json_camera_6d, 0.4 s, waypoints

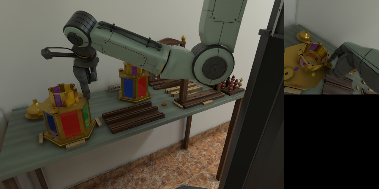R -210 -11 644, 1 89 45, -32 -42 85, 15, tips 16 33 149, 26 79 151, 8 54 83, -13 49 74. Base. Camera 423, -1 -90 -43
{"arm": {"position": [-0.210, -0.011, 0.644], "rotation": [-0.948, 0.153, -0.279, -0.318, -0.424, 0.848], "gripper": 0.015, "thumb": [0.016, 0.033, 0.149], "index": [0.026, 0.079, 0.151], "middle": [0.008, 0.054, 0.083], "ring": [-0.013, 0.049, 0.074]}, "base": [0.000, 0.000, 0.000]}

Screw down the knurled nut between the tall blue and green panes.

{"arm": {"position": [-0.210, -0.011, 0.644], "rotation": [-0.948, 0.153, -0.278, -0.318, -0.424, 0.848], "gripper": 0.000, "thumb": [0.006, 0.047, 0.148], "index": [0.035, 0.066, 0.149], "middle": [0.008, 0.054, 0.082], "ring": [-0.013, 0.049, 0.075]}, "base": [0.000, 0.000, 0.000]}
